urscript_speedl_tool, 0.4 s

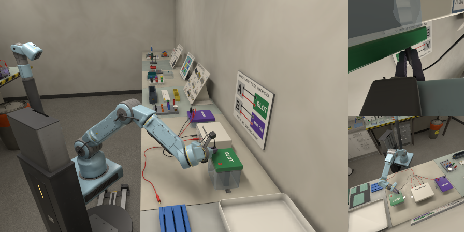R 174 596 860, 67 31 67, -71 0 70, 10. Base. Camera 749, -1 44 90, 100 2 0

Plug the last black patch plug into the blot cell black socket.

speedl(in_tool([-0.011, -0.001, -0.003, 0.00, 0.00, 0.00]), a=5)
rq_move(255)
set_base([0.000, 0.000, 0.000])
